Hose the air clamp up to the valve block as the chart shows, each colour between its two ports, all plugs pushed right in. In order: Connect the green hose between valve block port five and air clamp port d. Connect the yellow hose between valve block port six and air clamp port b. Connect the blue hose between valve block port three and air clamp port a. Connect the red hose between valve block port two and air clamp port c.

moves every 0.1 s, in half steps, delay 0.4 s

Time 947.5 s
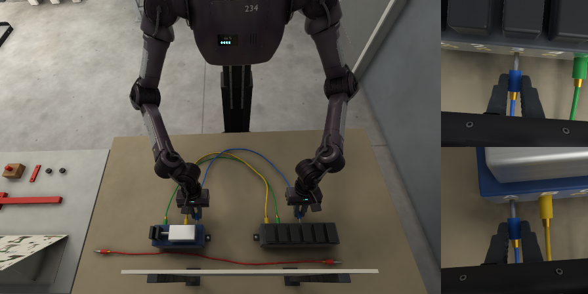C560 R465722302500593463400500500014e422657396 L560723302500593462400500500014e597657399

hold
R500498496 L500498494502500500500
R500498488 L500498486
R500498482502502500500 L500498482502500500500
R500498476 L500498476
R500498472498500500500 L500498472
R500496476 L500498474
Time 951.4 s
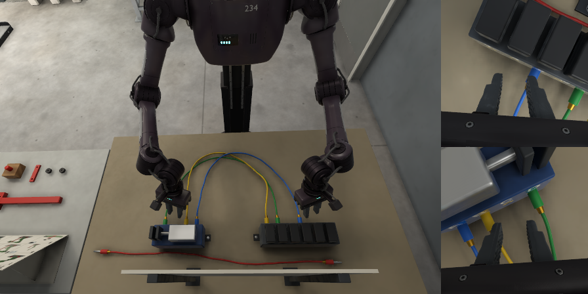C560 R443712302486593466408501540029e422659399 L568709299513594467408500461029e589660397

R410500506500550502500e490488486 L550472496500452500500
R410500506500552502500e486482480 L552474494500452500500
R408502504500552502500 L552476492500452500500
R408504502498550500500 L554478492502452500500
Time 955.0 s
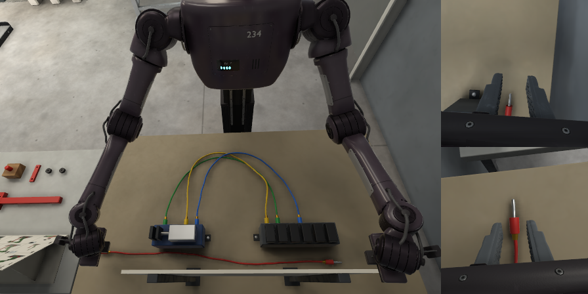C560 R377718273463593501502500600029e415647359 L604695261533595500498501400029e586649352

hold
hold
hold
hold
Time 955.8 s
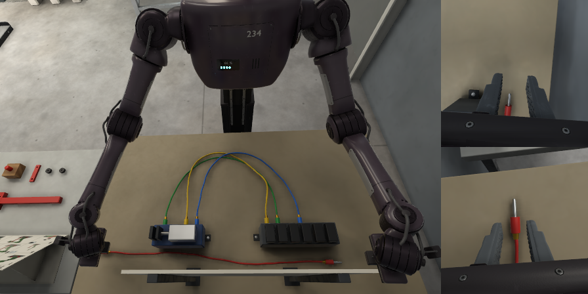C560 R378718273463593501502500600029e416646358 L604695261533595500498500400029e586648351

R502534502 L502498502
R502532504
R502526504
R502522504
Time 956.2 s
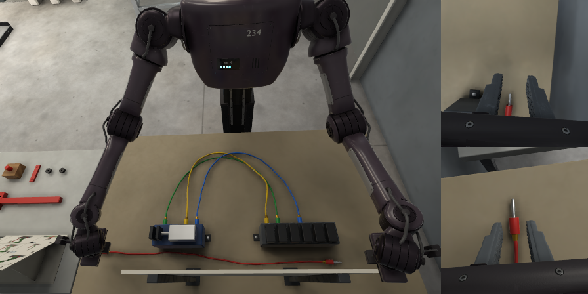C560 R377721273463593502504500600029e416646357 L604695262533595500498500400029e586648351

R502516504
R502512504
R502506504
hold
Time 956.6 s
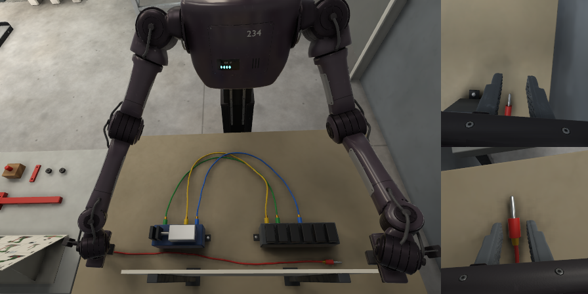C560 R377728273463593502505500600029e418645354 L605695262533595500498500400029e586648351

hold
hold
hold
R502496506
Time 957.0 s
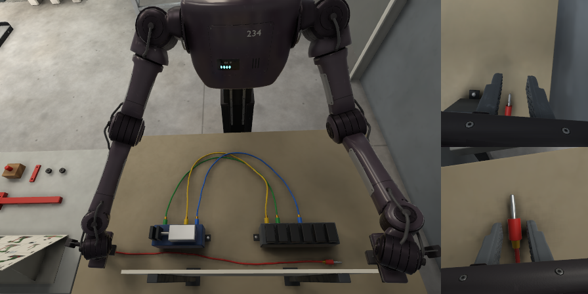C560 R377731273463593502505500600029e420643352 L605695262533595500498500400029e586648351

R502496506500502500471
hold
hold
hold
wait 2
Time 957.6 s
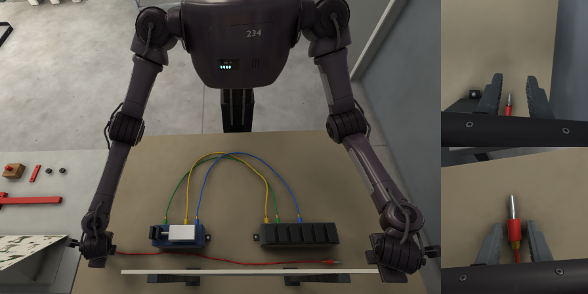C560 R377731273463593502505500600029e420643352 L605695262533595500498500400029e586648351

R512496504
R526494504
R540494504
R550494502
R558494502
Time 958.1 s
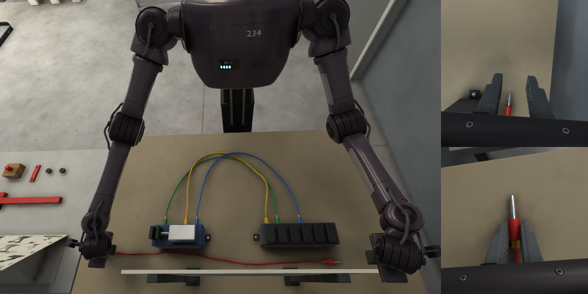C560 R377731273463593502505500600014e420643352 L605695262533595500498500400029e586648351

R562496502
R560496502
R556498502
R546498502
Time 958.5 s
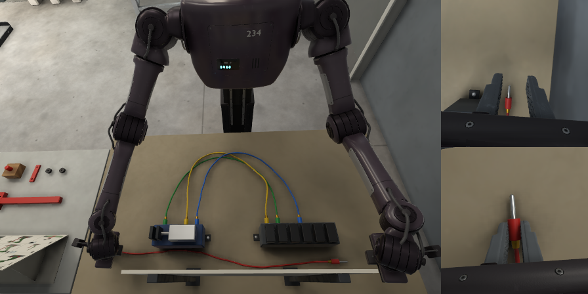C560 R385730272463593502505500600014e421647354 L605695262533595500498500400029e586648351

R538498502
R528496500
hold
R502498504
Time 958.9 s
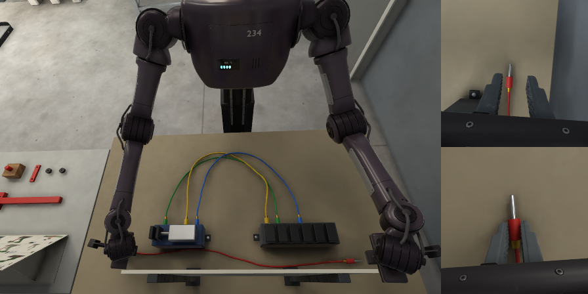C560 R398730272463593502505500600014e425651357 L605695262533595500498500400029e586648351

hold
R500498504
hold
hold
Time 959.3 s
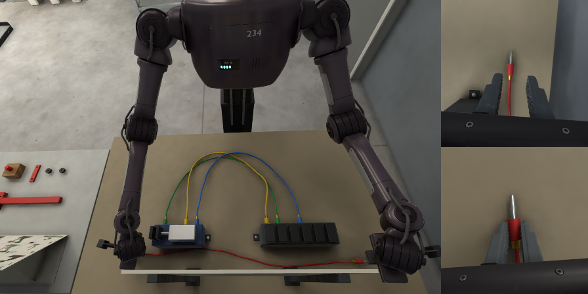C560 R404730271462593502506500600014e427652357 L605695262533595500498500400029e586648351

hold
R500496504
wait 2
R500498504
L500502504
L502520506500498498500
L502538508500496494500
L504550508500496494500
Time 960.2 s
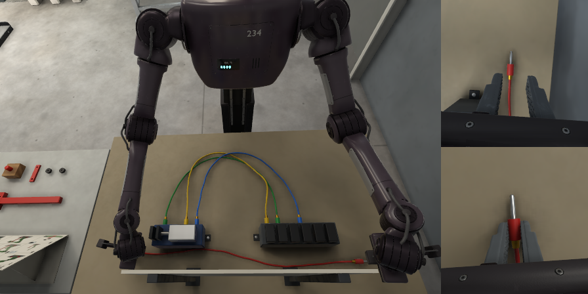C560 R403730272463593502505500600014e427652357 L605695262533595500498500400029e586648351

L504556506498498494500
L502560506498498496500
L502562508
L500558506
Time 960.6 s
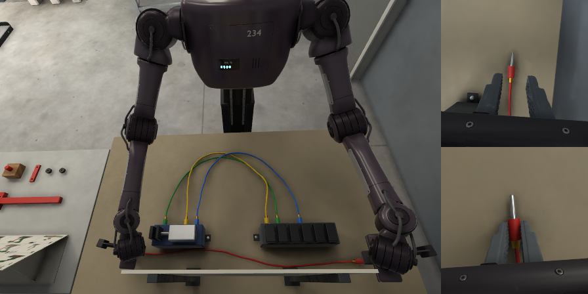C560 R403730272463593502505500600014e427652357 L605701262535594500500501400029e586649351

L500554504
L500548504
L500542504
L498534502
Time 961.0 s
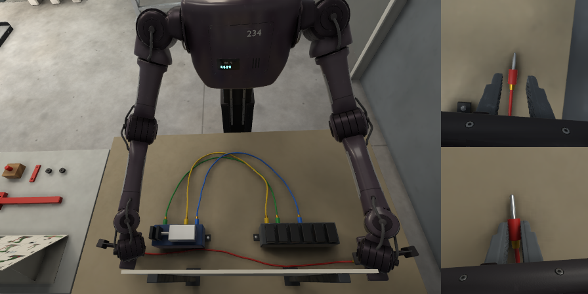C560 R403730272463593502505500600014e427652357 L606715263537593501501500400029e587648352

L498530504
L498524504
L500516504
L500508504
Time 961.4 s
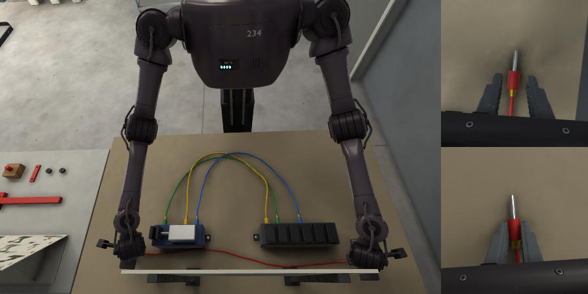C560 R403730272463593502505500600014e427652357 L606726263537593501501500400029e586647350

L498500504
hold
hold
hold
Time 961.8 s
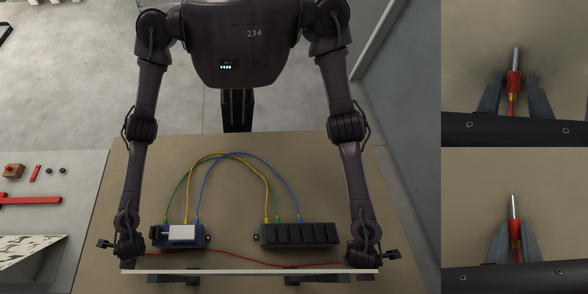C560 R403730272463593502505500600014e427652357 L606731263537593501501500400029e583645347

hold
L500496508
L500494508
hold
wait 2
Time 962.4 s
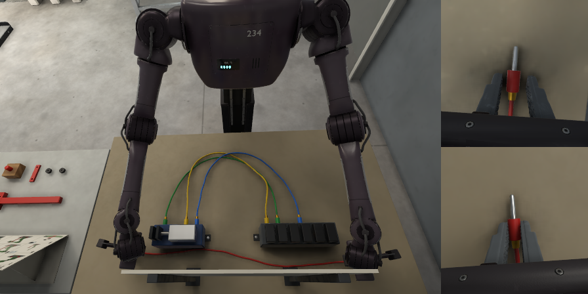C560 R403730272463593502505500600014e427652357 L606731263537593500501500400029e583645347

L498498506500500500471
hold
L500496504
L500496504
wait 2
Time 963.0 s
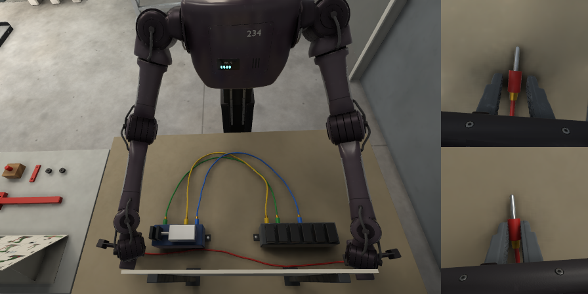C560 R403730272463593502505500600014e427652357 L606731263537593500501500400029e583646347

hold
hold
R500484502 L500482506
R500458502 L500456504
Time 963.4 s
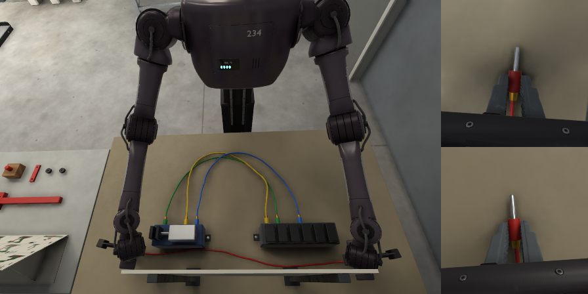C560 R403730272463593502505500600014e427652357 L606731263537593500501500400014e583646347

R500434504498500500500 L500432506e520504512
R498416506496500500500e488504512 L502412506496500500500
R498400508490500500500e490508520 L502398506488500500500
R498386508482500500500 L502386508480498500500
R500386518474500500500 L502384520474498500500
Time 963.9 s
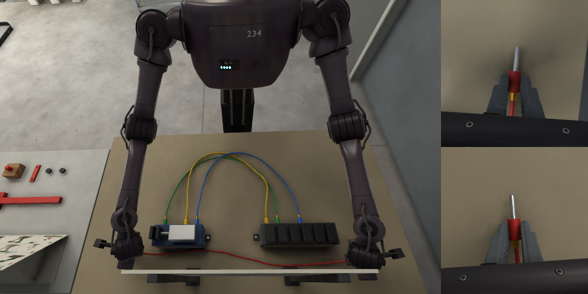C560 R403722271463593501505501600014e425654360 L606723263537593500501500400014e587648351

R500388528468500500500 L502388538470500500500
R502408546468498500500 L500408564470502500500
R502434566474496502500 L498436592474504498500
R504464582482490504500 L496464610482508496500
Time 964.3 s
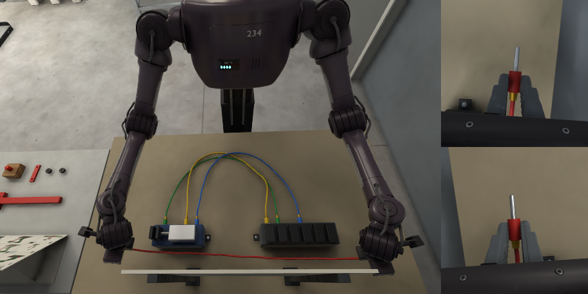C560 R403702273463592491505511599014e424657366 L606702264537592489501488401014e590653358

R506486592492484506500 L494486618492514494500
R510506594500476508500e524520594 L490504616500524492500
R516520592504466512500e520510598 L484520608504534488500
R522528584508460514500e508498600 L480528592508540486500
